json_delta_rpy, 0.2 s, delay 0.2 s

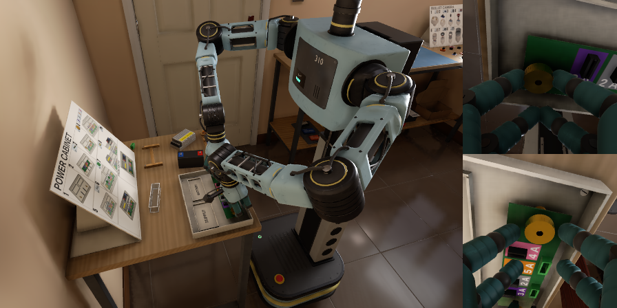R 377 -29 47, -6 23 -97, -97 -23 0, 31, tips 19 -24 131, 19 23 131, -19 23 130, -19 -23 131. L 366 125 43, -24 -4 -97, 17 -99 0, 19, tips 18 16 131, 19 -19 131, -19 -5 130, -19 6 130. Base. Camera 582 660 733, -25 -73 -64, -95 31 2

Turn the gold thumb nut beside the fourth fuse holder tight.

{"right": {"position": {"x": -2.1, "y": -1.5, "z": -1.7}, "rotation": {"roll": 0.0, "pitch": 0.0, "yaw": 9.3}, "grip": 0.28}, "left": {"grip": 0.03}}
